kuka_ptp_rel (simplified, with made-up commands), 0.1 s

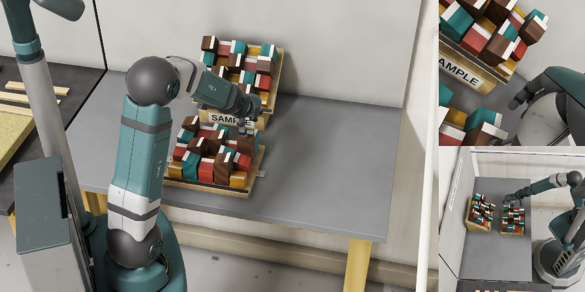R joints -46 16 119 1 0, 425 402 128, 8 9 -99, 69 72 12, 31, tips 15 15 124, 15 79 125, 6 43 74. Torso joints 590. Base. Camera 52 -913 1270, 16 73 -66, 97 -25 -4

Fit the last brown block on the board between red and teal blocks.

PTP_REL {A1 0.10, A2 0.42, A3 0.17, A4 -0.56, A5 -0.07}
GRIP(31.0)
